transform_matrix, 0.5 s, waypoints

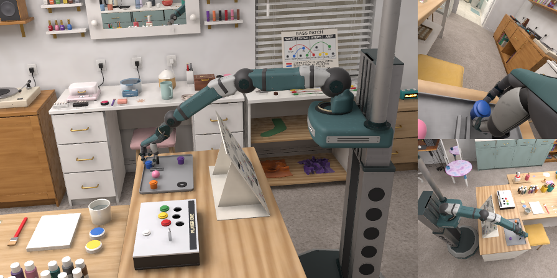R 832 -69 34, 6 16 -98, 94 -34 0, 17, tips 15 25 124, 16 69 126, 7 44 69. Base. Camera 365 1611 899, 11 -91 -41, -99 -9 -5
matrix: 0.335 0.941 0.058 0.832 0.926 -0.340 0.163 -0.069 0.173 -0.001 -0.985 0.034; gripper: 0.017; thumb: 0.015 0.025 0.124; index: 0.016 0.069 0.126; middle: 0.007 0.044 0.069
base: 0.000 0.000 0.000

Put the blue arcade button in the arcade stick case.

matrix: 0.336 0.940 0.058 0.832 0.926 -0.341 0.162 -0.069 0.172 0.000 -0.985 0.076; gripper: 0.002; thumb: 0.016 0.032 0.123; index: 0.016 0.061 0.124; middle: 0.007 0.044 0.064
